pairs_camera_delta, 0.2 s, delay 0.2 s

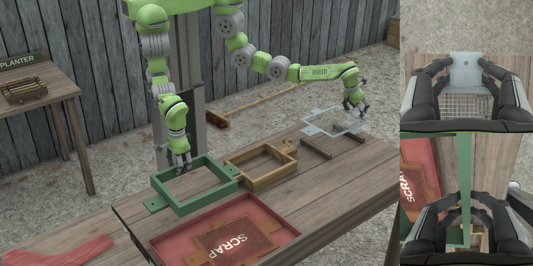R -74 133 1640, 5 85 52, -56 -41 72, 8, tips 19 -11 146, 18 13 146, -18 13 146, -18 -11 146. L 738 -105 2067, 40 63 66, 55 41 -72, 45, tips 18 28 147, 18 -33 147, -18 -33 148, -18 32 148. Base. Camera 1150, -5 -85 -52

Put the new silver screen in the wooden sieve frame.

R: position x=+0 y=-1 z=+0 rotation rx=-0.2 ry=+0.1 rz=-0.1 grip=-8 thumb thumb_x=+0 thumb_y=+33 thumb_z=-22 index index_x=+1 index_y=-43 index_z=-30 middle middle_x=-1 middle_y=-45 middle_z=-33 ring ring_x=+1 ring_y=+45 ring_z=-33 | L: position x=-34 y=+10 z=-15 rotation rx=-0.5 ry=-0.3 rz=+0.5 grip=-3 thumb thumb_x=-1 thumb_y=-2 thumb_z=-1 index index_x=+0 index_y=+1 index_z=+0 middle middle_x=+0 middle_y=+14 middle_z=-3 ring ring_x=+0 ring_y=-12 ring_z=-3 | base forward=+0 left=+0 turn_left=+0.0
